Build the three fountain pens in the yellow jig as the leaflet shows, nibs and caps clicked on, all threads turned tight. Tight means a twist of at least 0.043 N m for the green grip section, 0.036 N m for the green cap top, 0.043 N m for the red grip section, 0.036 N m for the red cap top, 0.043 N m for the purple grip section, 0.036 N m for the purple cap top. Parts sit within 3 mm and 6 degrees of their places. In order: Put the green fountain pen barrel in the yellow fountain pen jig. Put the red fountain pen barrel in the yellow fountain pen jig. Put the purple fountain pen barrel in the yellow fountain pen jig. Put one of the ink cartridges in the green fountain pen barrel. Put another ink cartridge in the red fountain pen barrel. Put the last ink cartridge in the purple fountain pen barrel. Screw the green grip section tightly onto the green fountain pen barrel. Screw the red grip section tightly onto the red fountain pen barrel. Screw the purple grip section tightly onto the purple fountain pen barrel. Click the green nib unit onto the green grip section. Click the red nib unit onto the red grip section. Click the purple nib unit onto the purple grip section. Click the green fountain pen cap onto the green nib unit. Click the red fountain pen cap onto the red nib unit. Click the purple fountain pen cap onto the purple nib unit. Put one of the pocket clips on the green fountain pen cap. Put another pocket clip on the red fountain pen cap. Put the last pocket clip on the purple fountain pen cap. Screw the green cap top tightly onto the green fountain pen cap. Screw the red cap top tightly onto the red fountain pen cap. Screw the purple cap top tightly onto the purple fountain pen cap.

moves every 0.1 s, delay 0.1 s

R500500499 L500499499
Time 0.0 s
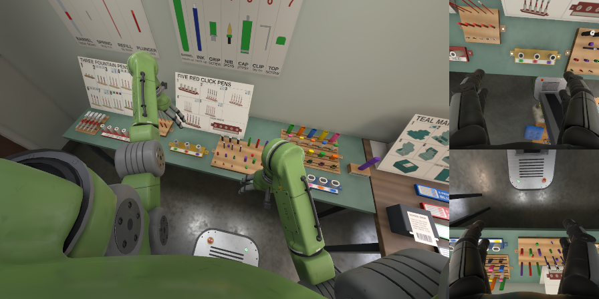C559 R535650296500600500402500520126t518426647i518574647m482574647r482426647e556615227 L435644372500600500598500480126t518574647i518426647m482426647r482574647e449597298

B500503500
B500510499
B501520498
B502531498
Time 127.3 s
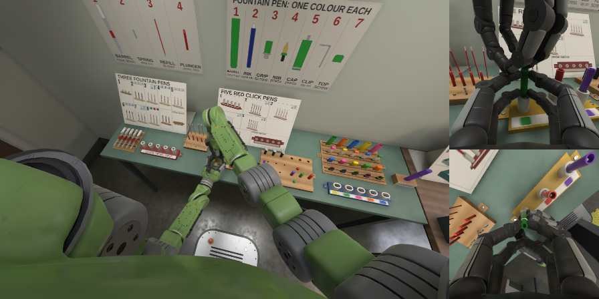C559 R490686358500600500539500408003t518491646i518510646m482505645r482496645e525613290 L493697358534502594594500466008t518512646i518489645m482488646r482512646e453646243

R499499507500551500500
R501499507501551500500
R503499506501550500500
R504499506500549500500
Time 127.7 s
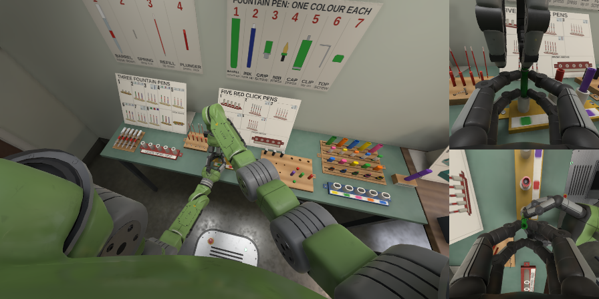C559 R490686362500600500466500406003t518491646i518510646m482505645r482496645e524612293 L493697358534502594594500466008t518512646i518489645m482488646r482512646e453646243

R504499505500543500500
R504499504500537500500
R504499503500533500500
R505499502500532500500
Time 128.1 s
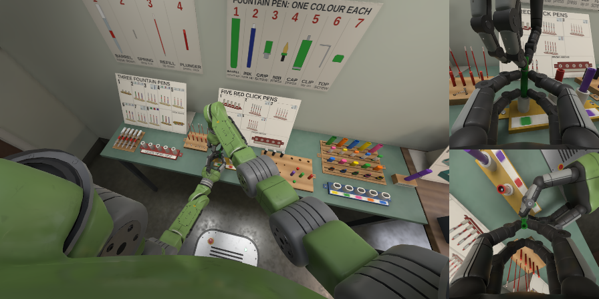C559 R491686364500600500423500436003t518491646i518510646m482505645r482496645e524611295 L493697358534502594594500466008t518512646i518488645m482488646r482512646e453646243

R505499501501533500500
R506499500501533500500
R506499500500533500500
R506499500500532500500
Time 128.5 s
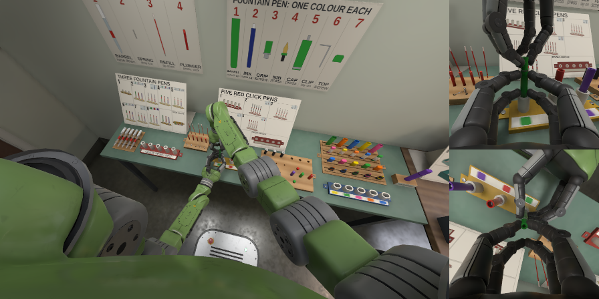C559 R493686364500600500402500479003t518491646i518510646m482505645r482496645e525612295 L493697358534502594594500466008t518512646i518488645m482488646r482512646e453646243

R505499499500532500500 Lt500496498i500505498m500506498r500493497
R506499498500533500500 Lt500497499i500504499m500505499r500494498
R506499498500533500500 Lt500497499i500506498m500506498r500493497
R506499497500532500500 Lt500496498i500508497m500508496r500492497
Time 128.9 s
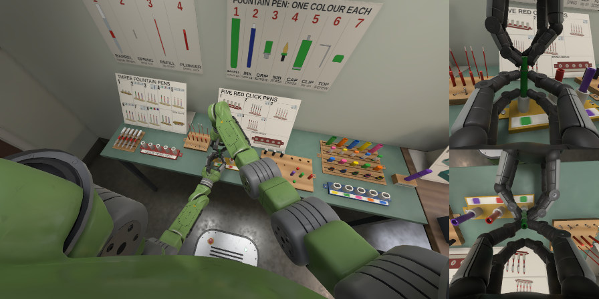C559 R496686364500600500406500533003t518491646i518510646m482505645r482496645e527614294 L493697358534502594594500466008t518511645i518488646m482487646r482512646e453646243

R505499497500532500500 Lm500509496r500492497
R505499496500533500500 Lt500498499i500505498m500506497r500495498
R504499496500533500500
R504499495500533500500
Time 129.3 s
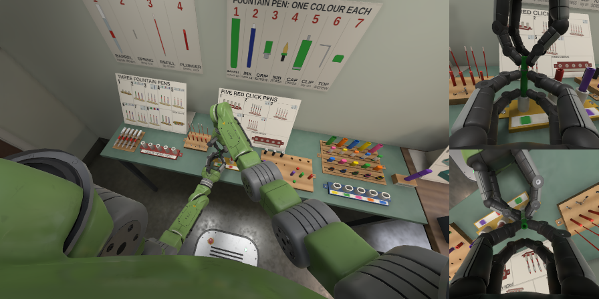C559 R498686363500600500432500573003t518491646i518510646m482505645r482496645e528617293 L493697358534502594594500466007t518511645i518488645m482488645r482511645e453646243

R504499495500532500500 Li500506498m500507498r500494499
R503499495500530500500t501532479i499454464 Li500505498m500505498r500495499
R502500497500519500500
R501499498
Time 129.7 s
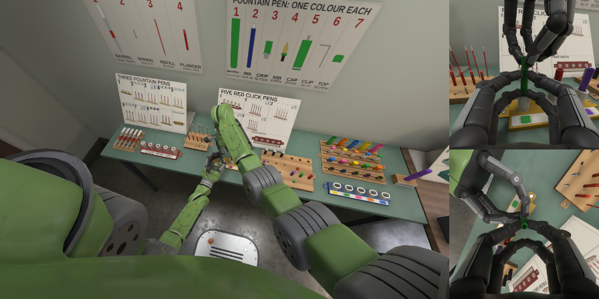C559 R499686362500600500465500594003t518491646i518510646m482505645r482496645e529619291 L493697357534502594594500466005t519510644i518490645m482489645r482510645e453646243

Lt500499500r500496499
Li500503499
Rt500525485i499462475m500465475r500534475 Lm500504499r500497500
Rt500509496i500485494m500487494r500513494 Lt500499500i500501500m500501500r500499500
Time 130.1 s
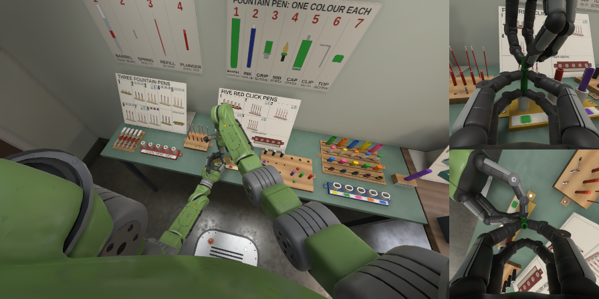C559 R499686362501600500466500594003t518491646i518510646m482505645r482496645e529619291 L493697357534502594594500466004t519510645i518490645m482489645r482510645e453646243

R500499500500499500500t500499500i500500501m500500501r500500501 Lt500501500i500499500m500499500r500501500
Rt500499500i500501500m500501500r500499500 Lt500502500i500499500m500499500
R501500499t500499499i500501499m500501499r500499499 Lt500503500i500498500m500498500r500502500
Rt500499499i500502499m500501499r500499499 Lt500503500i500497500m500497500r500503500
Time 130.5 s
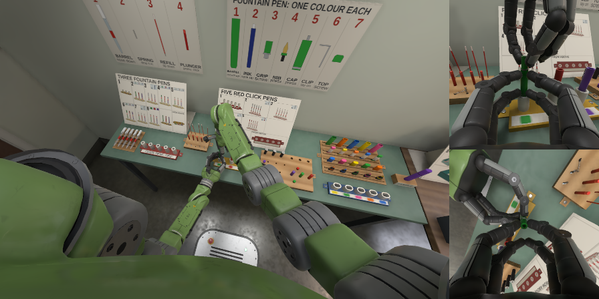C559 R498685362501600500465500594008t518488646i518513647m482508647r482494646e529618291 L493697358534502594594500466007t519511645i518489645m482488645r482511644e453646243

R501499499t500495500i500505500m500506500r500494500 L501499500t500504500i500495500m500495500r500505501
R502492498t500493501i500506500m500508501r500490501 L498499493r500505501
R506485498500497501500t500495501i500504500 L497500485i500498500r500504501
R516482497500482501500t500499500i500501500m500504500r500494500 L501499478m500499500r500502500
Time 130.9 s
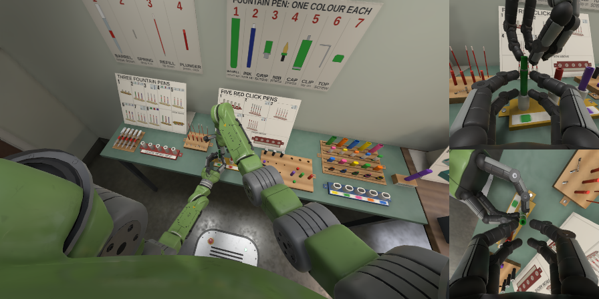C559 R499683361500600500464500593020t518482646i518518646m482515647r482486646e530619290 L492697354534502594594500466016t519516645i518484645m482483645r482516645e452646240

R526485495500465500500m500502500r500497500 L509498475t500502501i500498501m500499501r500502501
R536494494500454499500 L521498480t500503501i500497501m500498501r500503501
R543502493500449499500m500501500 L530499489t500503501i500496501m500498501
R545508491499446500500 L530500497t500503501i500497501m500498501r500502501
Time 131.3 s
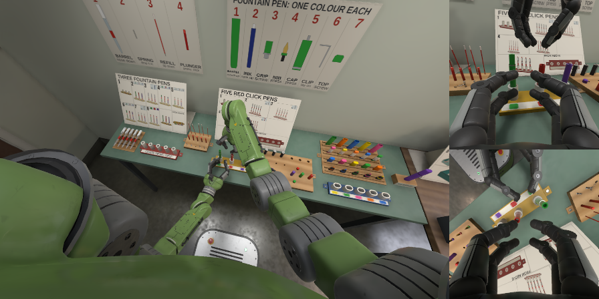C559 R511679360500600501422500563019t518482646i518518647m482517647r482483646e535622288 L498697348534502594594500466020t519518645i518482646m482482646r482518646e448645238

R544509489499445500500 L525500502
R543509487500444499500 L518500508r500501500
R542509486500445499500e518504483 L511499513e506502507
R542511483500445499500 L507499514e510503510
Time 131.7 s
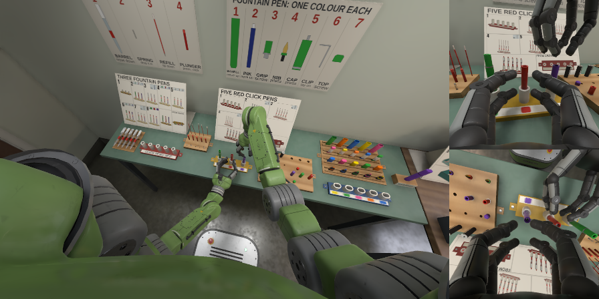C559 R532683355499600500403500477019t518482646i518518647m482517647r482483646e545626279 L508697351534502594594500466024t519520646i518480646m482480647r482520646e450646245

R542513482500447499500 L506499512e510501510
R536519485500454500500 L503499507e506500506
R527527487500463500500 Le502500502
R515533492500478499500 L500500500
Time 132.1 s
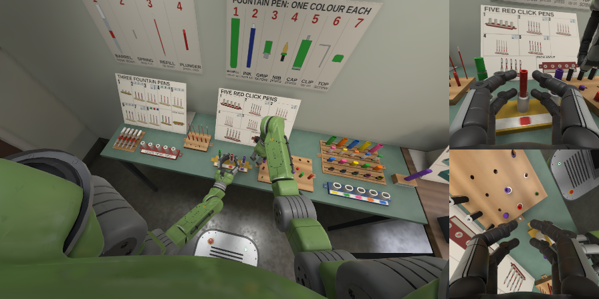C559 R546690350499600500434499425019t518482646i518518647m482517647r482483646e550628274 L509697355534502594594500466025t519520646i518480646m482480647r482520646e452647248

R506534497
R501528499
R499520499
R499511499
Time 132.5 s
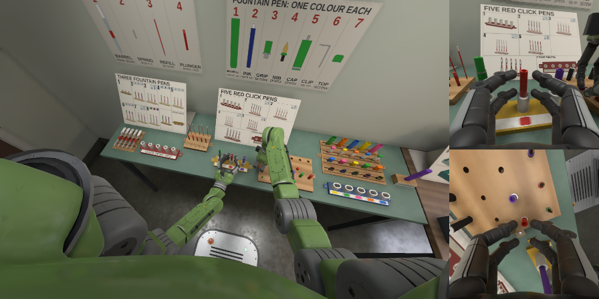C559 R549704349500600500444500417019t518482646i518518647m482517647r482483646e552631272 L509697354534502594594500466025t519520646i518480646m482480647r482520646e452647248

hold
hold
hold
hold
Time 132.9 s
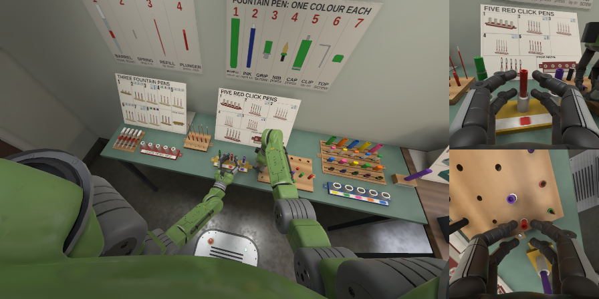C559 R549706349500600500444500417019t518482646i518518647m482517647r482483646e552632272 L509697355534502594594500466025t519520646i518480646m482480647r482520646e452647248

hold
R500501499t500502500i500497500m500497500r500502500
R499501499t500504500i500495500m500495500r500504500
Ri500495500m500495500r500504500
Rt500504500i500495500m500495500r500505500
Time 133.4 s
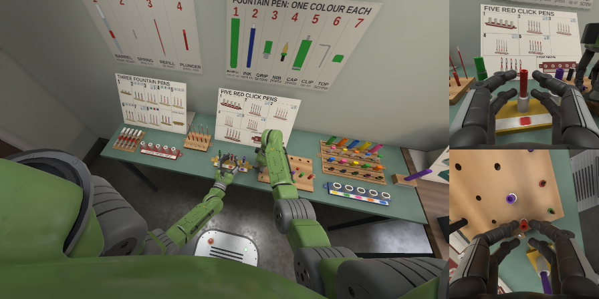C559 R548706349500600500444500417012t518486646i518514647m482513647r482486646e552632272 L509697354534502594594500466025t519520646i518480646m482480647r482520646e452647248

Rt500504500i500496500r500504500
Rt500502500i500496499m500496499r500503499
R500499499t500504498i500492496m500492496r500507497
R500498499t500507496i500487494m500488494r500511495
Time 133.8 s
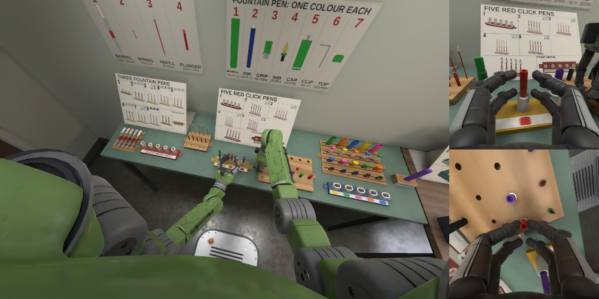C559 R548706349500600500444500417008t518488647i518512647m482509646r482490646e552632272 L509697355534502594594500466025t519520646i518480646m482480647r482520646e452647248

R500497499t500508496
R500496499t500509497m500492497r500508497
R500496499
R500496499
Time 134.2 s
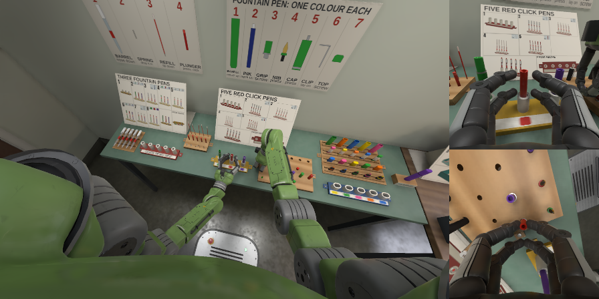C559 R548705349500600500444500417006t518489646i518510646m482505644r482493644e552632272 L509697354534502594594500466025t519520646i518480646m482480647r482520646e452647248

Ri500488495
hold
hold
R500491500
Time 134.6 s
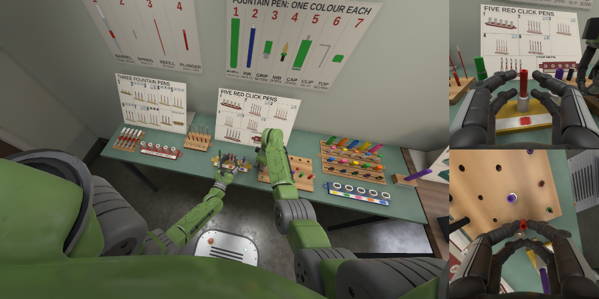C559 R548704349500600500444500417005t518489646i518510646m482505644r482493645e552632272 L509697355534502594594500466025t519520646i518480646m482480647r482520646e452647248

R500480500
R500468499
R498462499500498500500
R493465499499491500500
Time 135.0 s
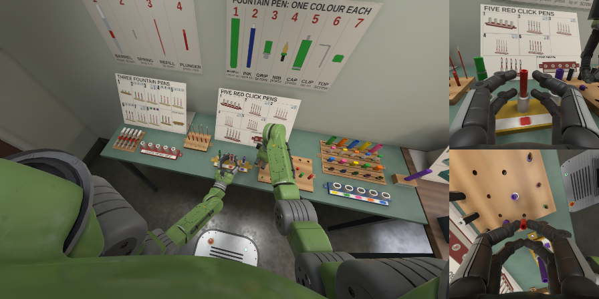C559 R548692349500600501445501417005t518489646i518510646m482505644r482493645e552630271 L509697354534502594594500466025t519520646i518480646m482480647r482520646e452647248

R486474499499481500500
R481482499499465500500
R478488497499450500500
R475491497500444500500
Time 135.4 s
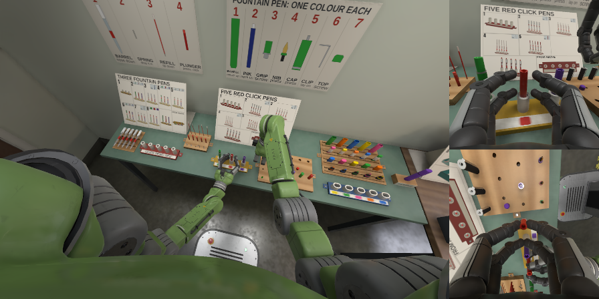C559 R542684349500600500480500402005t518489646i518510646m482505644r482493645e550627272 L509697355534502594594500466025t519520646i518480646m482480647r482520646e452647248

R473493497500443500500
R474495498500443500500
R476497499500442500500
R478498500500442501500
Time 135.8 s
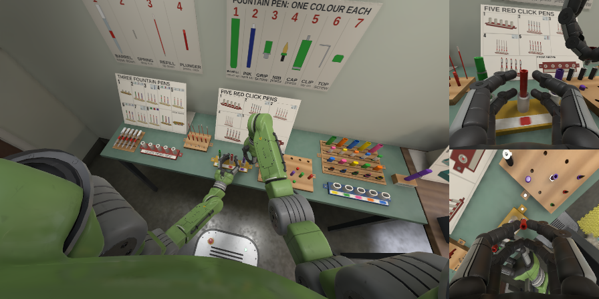C559 R531682348500600500560500420005t518489646i518510646m482505644r482493645e546624272 L509697355534502594594500466025t519520646i518480646m482480647r482520646e452647248

R479498501500443501500
R477497504500445500500 L500499499
R475497506500447500500
R476498508500447501500
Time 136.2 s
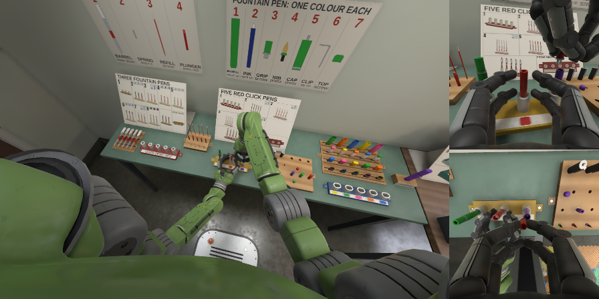C559 R520681349501600499600499500005t518489646i518510646m482505644r482493645e541619275 L509697354534502594594500466025t519520646i518480646m482480647r482520646e452647248

R479499508500445501500
R486501508501447501500
R492503506501454501500
R497503503501472500500
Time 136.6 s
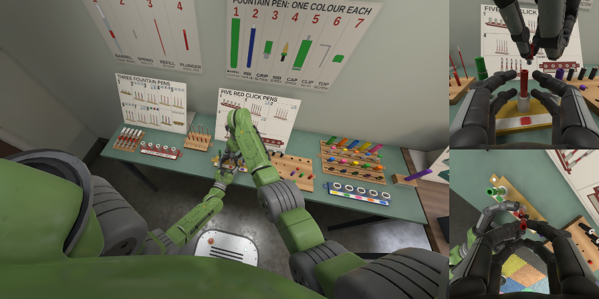C559 R514682352500600500577500563005t518489646i518510646m482505644r482493645e539616279 L509697354534502594594500466025t519520646i518480646m482480647r482520646e453647248

R500502500500490500500t501508496i500489496r500508496
hold
R500500499
R500500499
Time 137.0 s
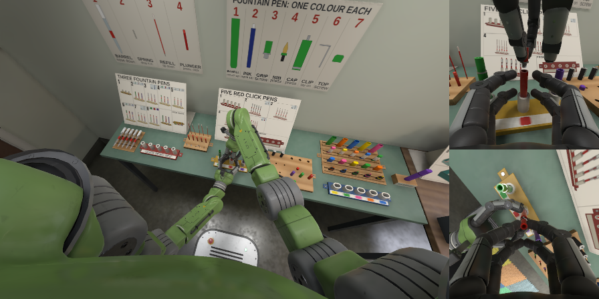C559 R513683353500600499566500575006t519489646i518511646m482505644r482494644e538615280 L509697354534502594594500466025t519520646i518480646m482480647r482520646e452647248

hold
hold
R501501499 L500499500t500499500i500502500m500503499r500499500
R501503499 Lt500496499i500507498m500508498r500493498
R500505499 Lt500499500i500501500m500502500r500499500
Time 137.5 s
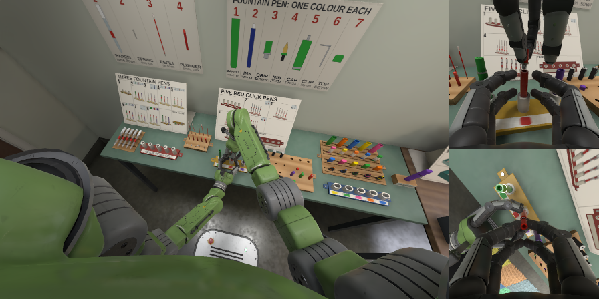C559 R513684353500600500566500575006t519489646i518511646m482505644r482494644e538615280 L509697355534502594594500466021t519519646i518482646m482483646r482518646e452647248

R500506499 Lt500497499i500505499m500505499r500495499
R500505499 Lt500500501i500500501m500500501r500501501
Lt500497501i500503501m500503501r500497501
Lt500497501i500503501m500503501r500497501
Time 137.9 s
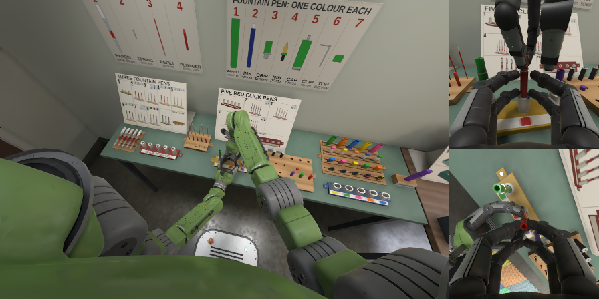C559 R513686353500600500566500575006t519489646i518511646m482505644r482494644e538616281 L509697355534502594594500466016t519517647i518485646m482485647r482516646e452647248

Rt499507497i501488495 Lt500495500i500504500m500504500r500496500
Lt500499500i500501500m500502500r500499500
Lt500497498i500506498m500507497r500495498
Ri501488495 Lt500494497i500510496m500512495r500490496
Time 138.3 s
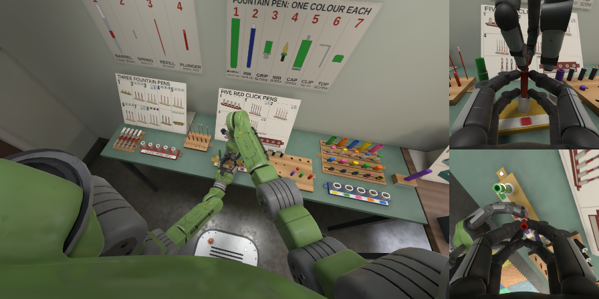C559 R513686353500600500566500575005t518489646i518511646m482505644r482494644e538616281 L509697355534502594594500466011t519514646i518487647m482487647r482514647e452647248

Ri501488495 Lm500511495
Lt500497499i500505498m500506498r500494498
hold
hold
R498500497501522500500t500508497i501487495m500491496r500509496
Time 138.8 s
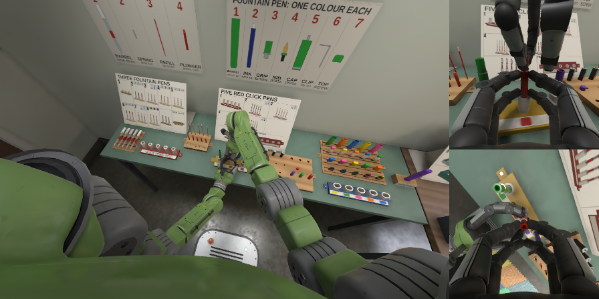C559 R513686353500600500566500575005t518489646i518511646m482505644r482494644e538616281 L509697355534502594594500466010t519513646i518488646m482488647r482513646e452647248

R495500495501545500500i501486495
R493500495500554500500t500509496i501486494
R492500496500555500500i501487495 L500500499
R491500499500555500500i501487495
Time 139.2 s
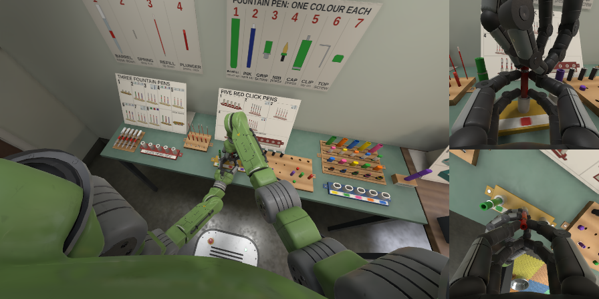C559 R511686352500600500597500522005t518489646i518510646m482505644r482494644e537618279 L509697355534502594594500466010t519513646i518488646m482488647r482513646e452647248

R492500501500555500500i501487494
R492500502500554500500
R493500503500555500500
R494499505500555500500
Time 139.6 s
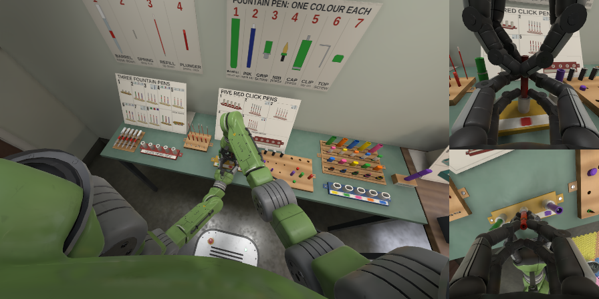C559 R507686353501600500577499437005t518489646i518510646m482505644r482494644e535620281 L509697355534502594594500466010t519513646i518488646m482488647r482513646e453647248

R495499506501555500500 Lt500495498i500507497m500508497r500492497
R497500507501554501500 Li500508496m500509496r500491496
R499500507500554501500 Li500509496m500510496r500490496
R501499508500555500500 Lt500495498
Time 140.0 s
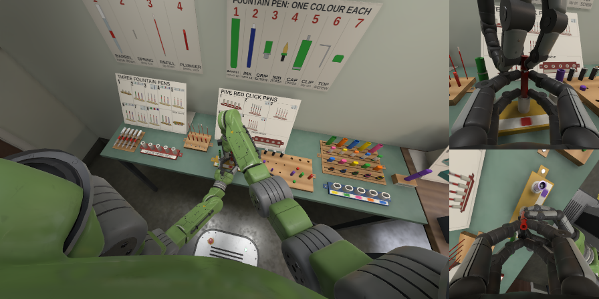C559 R505686355500600500518500402005t518489646i518511646m482505644r482494644e534620283 L509697355534502594594500466009t519513646i518488646m482488646r482513646e453647248

R502499508500555500500 Li500508497
R503499507501554500500
R505499506501554500500
R507499505500555500500
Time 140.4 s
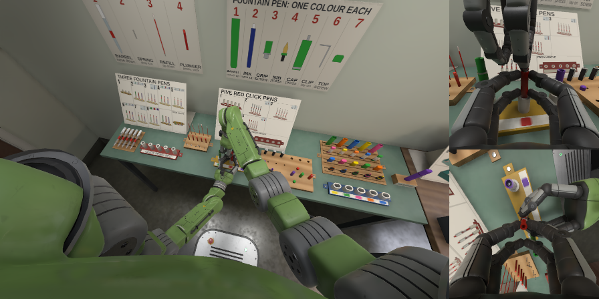C559 R506686359500600500441500419005t518489646i518511646m482505644r482494644e533620287 L509697355534502594594500466009t519513646i518488646m482488646r482513646e453647248

R508499504500555500500
R508500502500554500500
R509499501501555500500
R509499499501555500500
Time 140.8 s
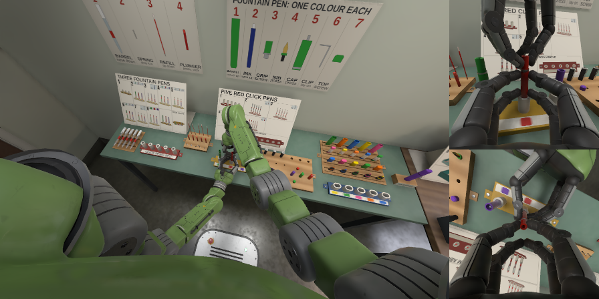C559 R510686361500600500400500497005t518489646i518511646m482505644r482494644e535621288 L509697355534502594594500466009t519513646i518488646m482488646r482513646e453647248

R509500497500555500500
R508499495500554500500
R507499494500554500500
R506500493500554500500
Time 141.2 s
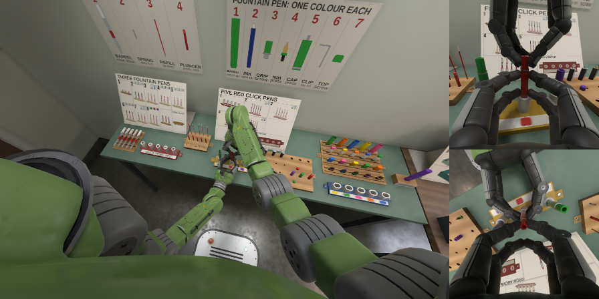C559 R512686360500600500422500563005t518489646i518511646m482505644r482494644e536623287 L509697355534502594594500466009t519513646i518488646m482488646r482513646e452647248

R505500492500555500500
R503499491500555500500
R502499491500552500500t501507497i500490496m500493497r500507497
R500499494500533500500t500502499i500497499m500498499r500502499
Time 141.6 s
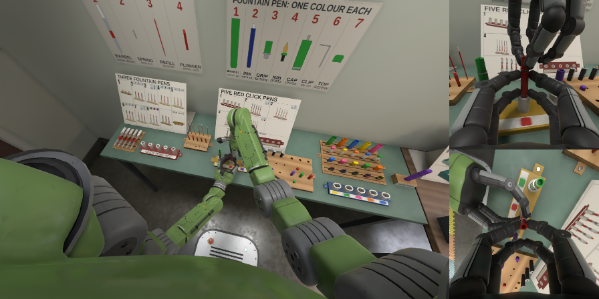C559 R514686356500600500501500600005t518489646i518511646m482505644r482493645e538627283 L509697355534502594594500466009t519513646i518488646m482488646r482513646e452647248

R500499497500514500500t500499500i500501500m500501500r500499500
Rt500499500i500501500m500501500r500499500
R500500500500496500500t500499500i500502500m500502500r500498500
R500499503500476500500t500498500i500502500m500502500r500498500
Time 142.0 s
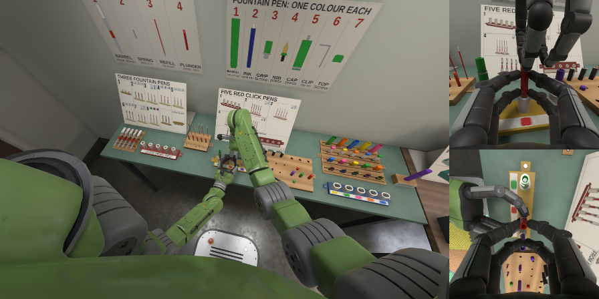C559 R514686356500600500512500599009t518487646i518512647m482507645r482492645e538628282 L509697355534502594594500466009t519513646i518488646m482488646r482513646e453647248

R500499506500455500500t500496500i500504500m500504500r500496500
R499499508500445500500m500503500r500497500
R497500507500443500500m500505501r500496501
R495499506500443501500i500502500m500506501r500496501
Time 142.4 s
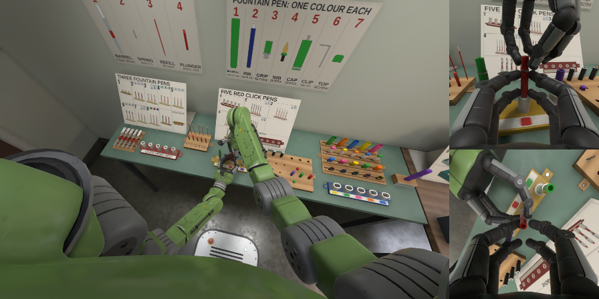C559 R513686359500600500441500581017t518483646i518516647m482511645r482488645e537625286 L509697355534502594594500466009t519513646i518488646m482488646r482513646e452647248

R493499504500442501500r500496501
R492498503501443500500m500504501r500496501
R492498502501443500500e495490504 Le500500500
R492499499500443500500m500502501
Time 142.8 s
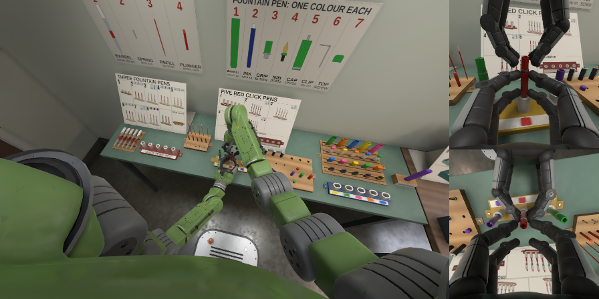C559 R510686361500600500400500509018t518483646i518517647m482516646r482483646e535621288 L509697355534502594594500466009t519513646i518488646m482488646r482513646e452647248

R491499497500443500500
R492499496500443500500
R493500494500442500500
R494500493500443500500
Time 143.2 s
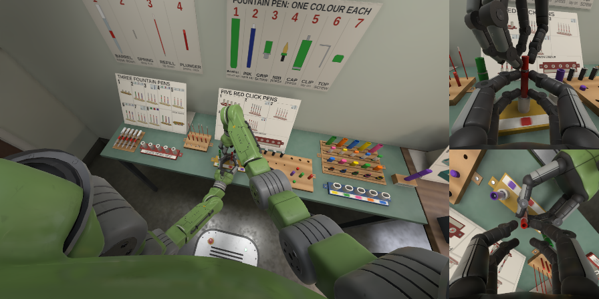C559 R507685360500600500428500431018t518483646i518517647m482517647r482483646e534619287 L509697355534502594594500466009t519513646i518488646m482488646r482513646e452647248

R496499491500443500500
R498498491500443500500
R499499490500443500500
R501499490500442500500
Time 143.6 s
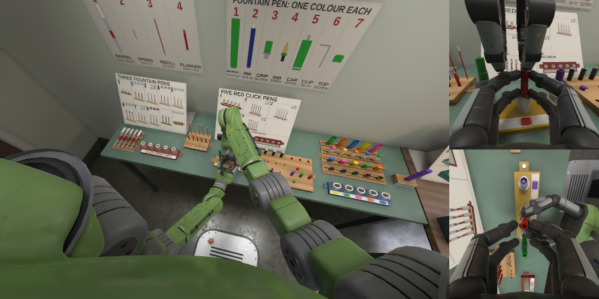C559 R505685356500600500504500400018t518483646i518517647m482517647r482483646e533619285 L509697355534502594594500466009t519513646i518488646m482488646r482513646e452647248

R503500491500442500500
R505500491500443500500
R506499492500443500500
R507499494500442500500
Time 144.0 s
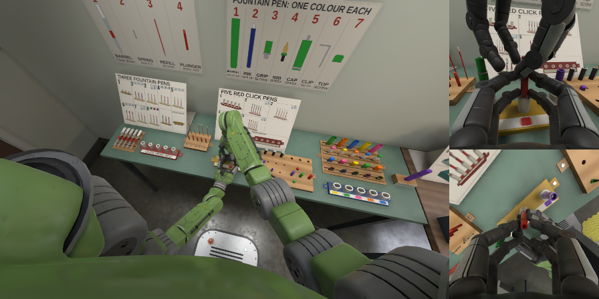C559 R507685353501600500578500437018t518483646i518517647m482517647r482483646e535620281 L509697355534502594594500466009t519513646i518488646m482488646r482513646e453647248

R508499496500443500500
R509499497500443500500
R509499499500443500500e504491499 Le500500500
R509499501500443500500
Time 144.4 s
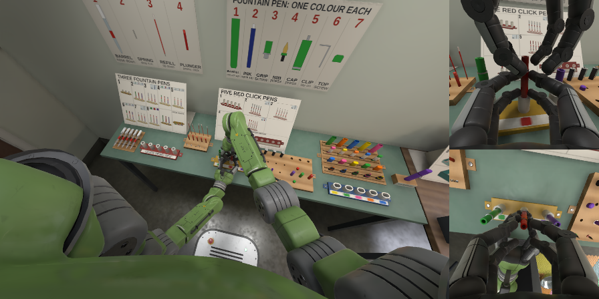C559 R510685352500600501600500506018t518483646i518517647m482517647r482483646e536619279 L509697355534502594594500466009t519513646i518488646m482488646r482513646e452647248

R508500502500446500500
R506499501500465500500
R503499500500484500500
hold
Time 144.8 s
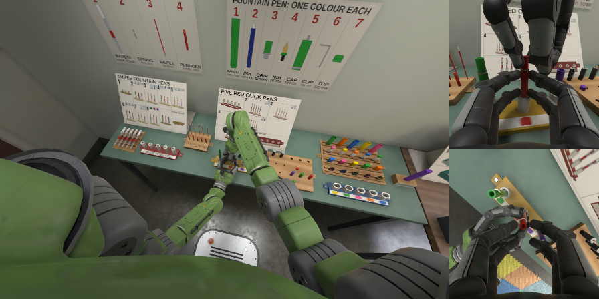C559 R513685353500600500577500564018t518483646i518517647m482517647r482483646e538616280 L509697355534502594594500466009t519513646i518488646m482488646r482513646e452647248

hold
Rt501502500i500497500m500497500r500502500
R500499498t501504500i500495500m500495500r500505500
Ri500495500m500495500
Rt500504500i500495500m500495500r500505500
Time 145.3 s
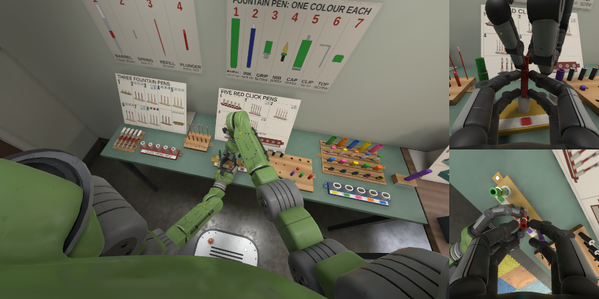C559 R513685353500600500576500565012t519486646i518514647m482514647r482486646e538616280 L509697355534502594594500466009t519513646i518488646m482488646r482513646e452647248

Rt500500501i500499500m500499500r500501500
R500500499500504500500t500503499i500494498m500494498r500506498
R497500497500524500500t500507497i500489495m500489495r500510495
R494500496500545500500t500510496i500486494m500486494r500513494
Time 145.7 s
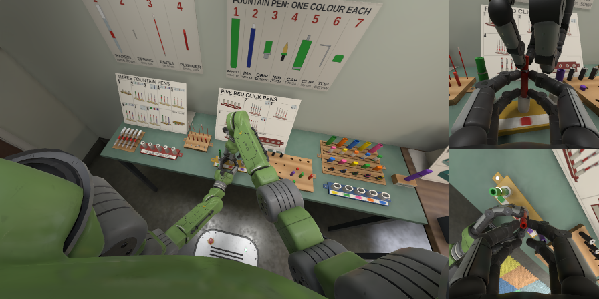C559 R513685352500600500580500560007t519488646i518511646m482509646r482491645e538616279 L509697355534502594594500466009t519513646i518488646m482488646r482513646e452647248

R492499497500555500500m500490495
R491499498500557500500t500509496i500486494m500491496r500510496
R492499500500557500500m500491496
R492499502500558500500
